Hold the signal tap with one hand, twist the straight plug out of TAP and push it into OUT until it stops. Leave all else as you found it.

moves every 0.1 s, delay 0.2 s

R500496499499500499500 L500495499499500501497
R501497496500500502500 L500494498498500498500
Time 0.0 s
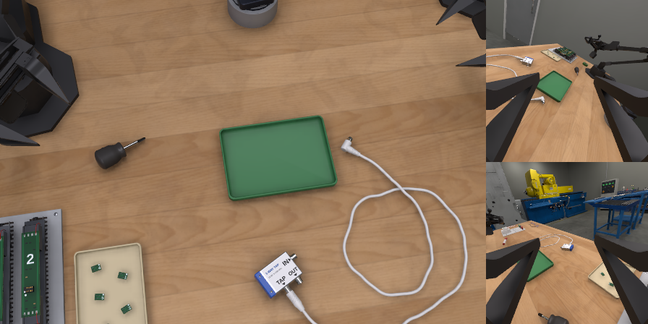C568 R442660324588508454453504412066 L579663356412508453454463580066

R503498493503499505500 L499493496498501493495
R507499489505496510500 L498493494498502487500
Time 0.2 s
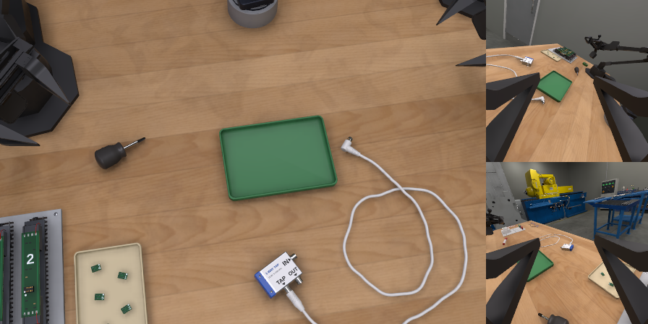C568 R442660324588508454453504412066 L579663356412508453454463580063

R511499486506494514500 L496494491497504482500
R516500484506492517500 L495500489497506478500
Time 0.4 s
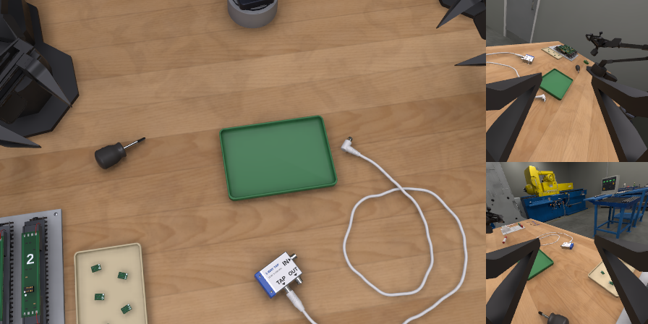C568 R443661324588512454454505412066 L579664356412512454453463580060

R520501481505490518500 L495508487498508477495
R523502478504489519500 L495511485498510477500
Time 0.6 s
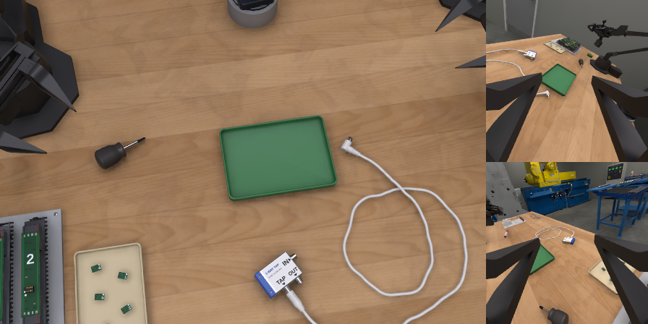C568 R444662322589521459457506410066 L578665355413521456451468581060

R526504475503488519500 L495512484497511477497
R529506472502487518500 L494510483494513478500
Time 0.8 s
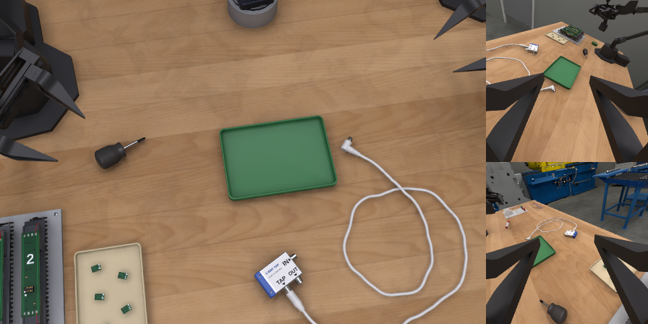C568 R448663318588534467463505407066 L577667353415535461452476584055

R533508468501485516500 L493508483491514480497
R538511465500484515500 L492507483489516482500
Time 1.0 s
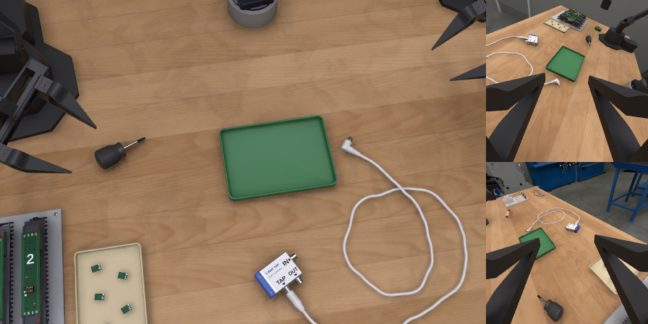C568 R453665315586544474469504405066 L577670351417545466455483588052

R542513463499482513500 L492507483488518484500
R545515462499482510500 L491507482487519486500
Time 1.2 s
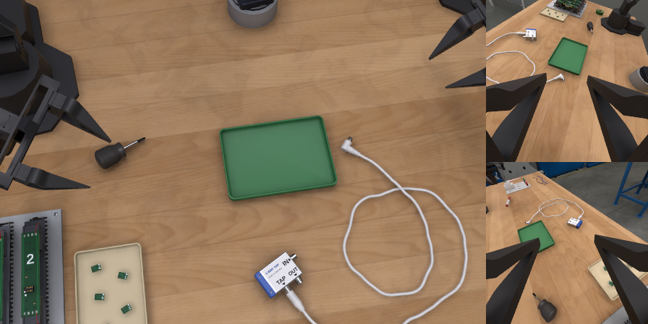C568 R458667310583552483478503403066 L576672348420553471461491592049

R546517462498482507500 L490507482487520489495
R547518463498482505500 L490507481486520492500
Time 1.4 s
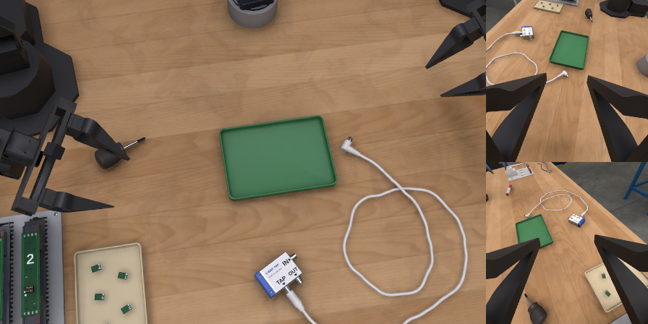C568 R464669305581557489485502401066 L575674346422557475468498595049

R548518464497482503500 L489506481485520494497
R547519465497482501500 L489506480484520497500
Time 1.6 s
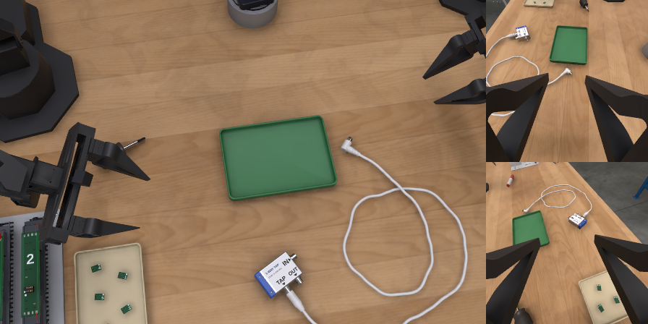C568 R473674298579561499497502400066 L573677343423561481482508598044

R546520465497481500500 L488505480484520499497
R546522466498481499500 L488505479484520500500
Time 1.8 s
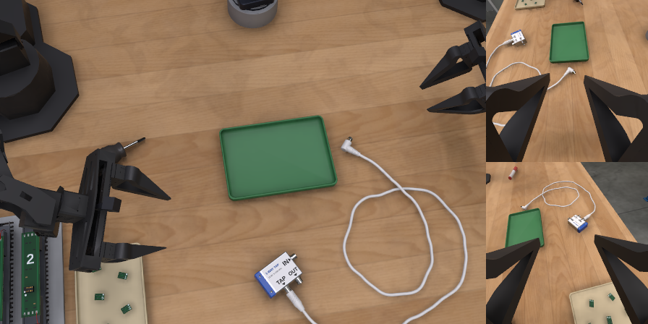C568 R480678292578562506507501400066 L572679341423562485494517598041

R546524467498480498500 L488504479484519501500
R545525470498480499500 L488504479484520502500
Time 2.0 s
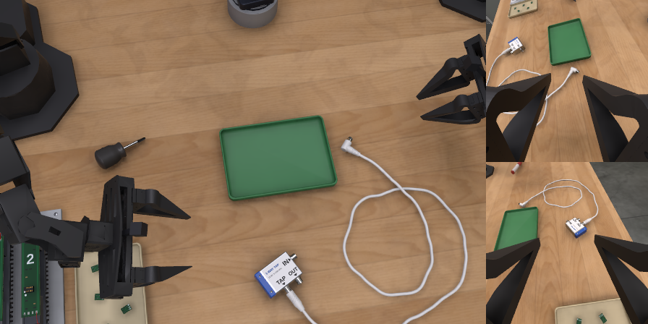C568 R485681288577562512515500401066 L571680338422561488503523597038

R543527473497478500500 L489505480484520502495
R539527478496478502500 L489505480484520502500
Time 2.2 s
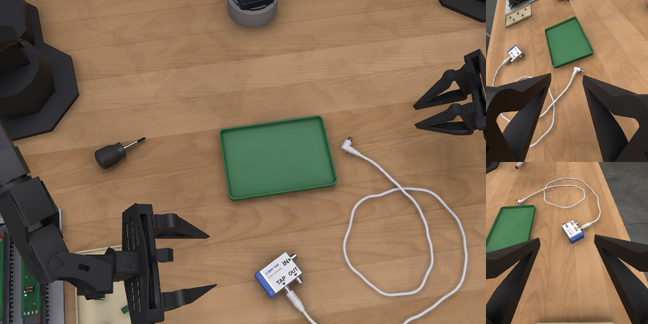C568 R494687281575562522529500404066 L569683335421560492516533593038

R535526484495478503500 L490505480484520501497
R528522490495481505500 L490503482485519500500
